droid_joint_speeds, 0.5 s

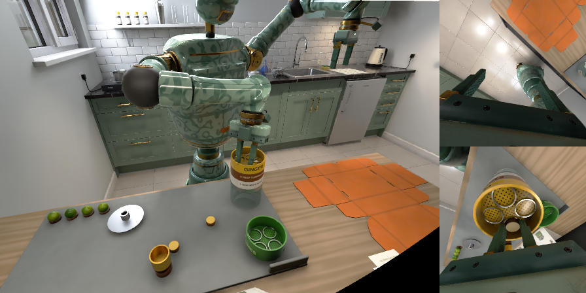R joints 101 35 -101 113 -136 115 -71, 442 -181 1012, 10 -25 -96, 94 35 1, 29. L joints -9 135 18 96 164 -101 49, 424 392 1232, 0 0 -100, 0 -100 0, 110. Torso joints 358. Base. Camera 781 -557 1366, -66 55 -51, 64 77 -2

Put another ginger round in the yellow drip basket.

[-0.02, 0.00, 0.02, 0.00, -0.02, 0.02, -0.01, 0.60, 0.00, 0.00, 0.00, 0.00, 0.00, 0.00, 0.00, 0.00, 0.000, 0.000, 0.000, 0.000]
